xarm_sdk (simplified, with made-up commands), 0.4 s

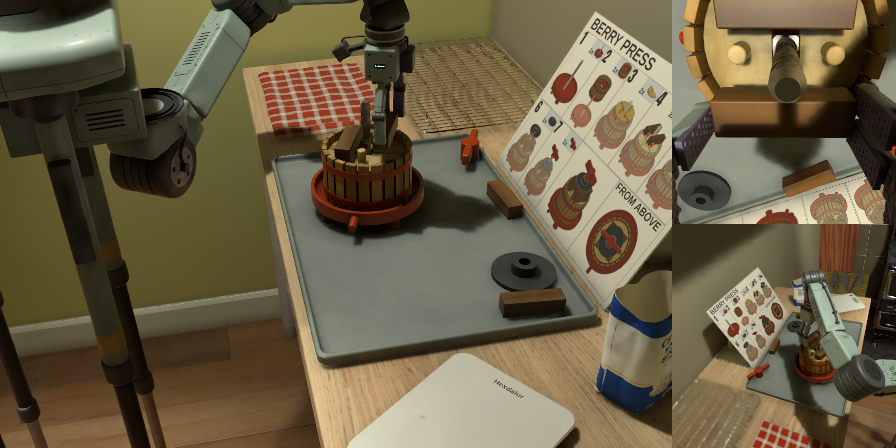R 616 -67 176, 0 0 -100, 49 87 0, 92. Base. Camera 246 -1202 772, 20 81 -56, 96 -26 -4
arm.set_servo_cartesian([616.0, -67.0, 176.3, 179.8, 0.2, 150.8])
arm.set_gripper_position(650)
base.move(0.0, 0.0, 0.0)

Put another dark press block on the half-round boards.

arm.set_servo_cartesian([614.0, -65.1, 150.4, 180.5, -0.2, 150.3])
arm.set_gripper_position(566)
base.move(-0.2, 0.1, 0.0)
